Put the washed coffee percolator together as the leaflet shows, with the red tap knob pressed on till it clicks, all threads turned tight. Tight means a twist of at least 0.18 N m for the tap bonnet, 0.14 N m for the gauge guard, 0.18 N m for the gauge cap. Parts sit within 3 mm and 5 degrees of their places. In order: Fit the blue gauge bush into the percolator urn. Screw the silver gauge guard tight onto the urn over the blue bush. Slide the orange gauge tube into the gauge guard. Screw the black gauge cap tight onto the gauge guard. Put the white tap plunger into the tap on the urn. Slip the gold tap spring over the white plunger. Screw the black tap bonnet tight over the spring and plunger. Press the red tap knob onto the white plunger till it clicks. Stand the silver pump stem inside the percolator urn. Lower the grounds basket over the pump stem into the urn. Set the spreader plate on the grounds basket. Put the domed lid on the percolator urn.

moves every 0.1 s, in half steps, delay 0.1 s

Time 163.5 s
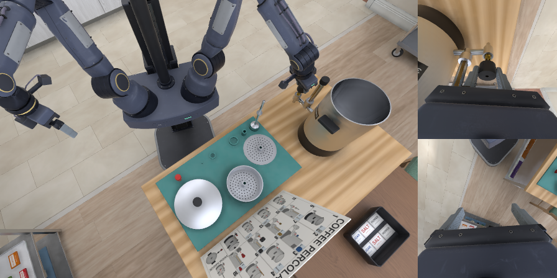C565 R371647328500600500591500458110e374581406 L595680390537591518457500590039e523580418

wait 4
L498500500
hold
L498498500
L498498500
hold
hold
L500502500
L498504500
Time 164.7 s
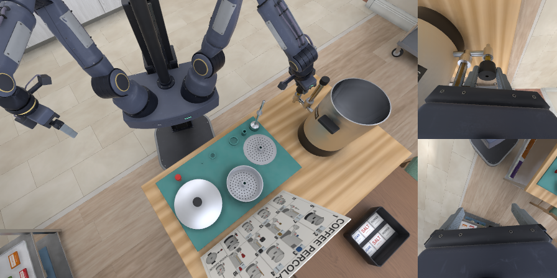C565 R371647328500600500591500458110e374581406 L594681390537591517457500590039e523580418

L498506500
L498508500
L500510502
L500508502
L500508502
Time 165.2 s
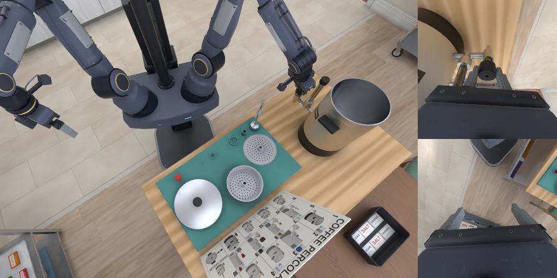C565 R371647328500600500591500458110e374581406 L594683390537591517458500591039e524580417

L498508500
L498510500
L498510500
L500508502
L500508502
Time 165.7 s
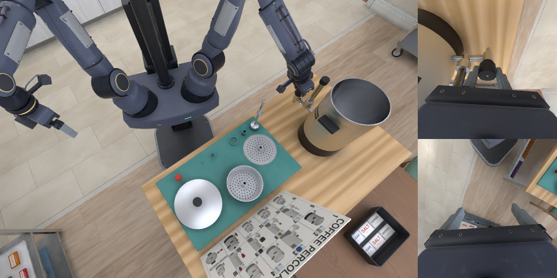C565 R371647328500600500591500458110e374581406 L594685390537591517457500591039e526581416

L498508500
L498510500
L500508500
L500508502
L498508502
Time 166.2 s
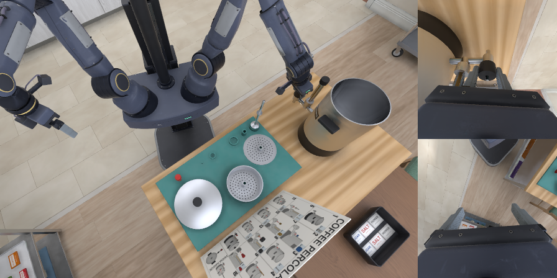C565 R371647328500600500591500458110e374581406 L594688390537591517457500590039e527581415

L498508500
L500504500
hold
hold
L500504500500536500500
